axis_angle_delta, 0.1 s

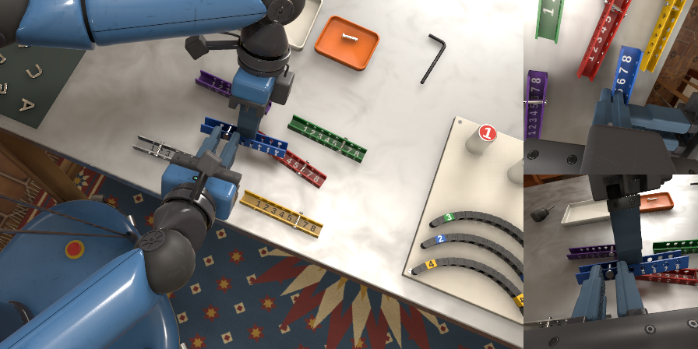R 451 -1 72, 64 65 -41, 71 -70 -1, 17. L 490 3 63, -29 -28 -91, -64 -65 41, 2. Camera 346 -296 792, 17 29 -94, 90 -44 3

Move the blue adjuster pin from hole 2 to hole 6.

right position: 0.0 0.1 0.0; gripper: 0.0
left position: 0.0 -0.1 0.0; rotation: -0.26 0.57 0.78 0.2; gripper: 0.0
